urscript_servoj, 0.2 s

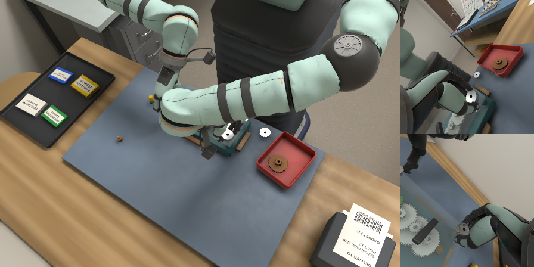R joints 64 42 -78 118 63 -105 130, 430 -80 918, -1 0 -100, 100 -8 -1, 24, tips 14 20 105, 18 58 106, 3 56 105. L joints 79 25 -82 66 154 -131 -94, 430 88 919, 0 0 -100, 95 -32 0, 25, tips 13 -20 105, 18 -58 106, 3 -57 105. Torso joints 312. Base. Camera 734 285 1558, -37 -34 -86, -55 83 -10
servoj([1.1187, 0.7316, -1.3697, 2.0615, 1.0915, -1.8394, 2.2740]) # right
rq_move(178) # right
set_thumb([0.014, 0.020, 0.105]) # right
set_index([0.018, 0.058, 0.106]) # right
set_middle([0.003, 0.056, 0.105]) # right
servoj([1.3736, 0.4284, -1.4392, 1.1535, 2.6829, -2.2782, -1.6395]) # left
rq_move(177) # left
set_thumb([0.013, -0.020, 0.105]) # left
set_index([0.018, -0.058, 0.106]) # left
set_middle([0.003, -0.057, 0.105]) # left
set_torso([0.312])
set_base([0.000, 0.000, 0.0000])

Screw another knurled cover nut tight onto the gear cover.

servoj([1.1324, 0.8729, -1.3994, 2.0858, 0.9366, -1.3281, 1.6558]) # right
rq_move(165) # right
set_thumb([0.014, 0.018, 0.105]) # right
set_index([0.018, 0.061, 0.106]) # right
set_middle([0.003, 0.060, 0.105]) # right
servoj([1.3265, 0.5285, -1.3947, 1.1894, 2.6659, -2.0186, -1.4536]) # left
rq_move(164) # left
set_thumb([0.013, -0.017, 0.105]) # left
set_index([0.018, -0.060, 0.106]) # left
set_middle([0.003, -0.060, 0.105]) # left
set_base([0.000, 0.000, 0.0006])
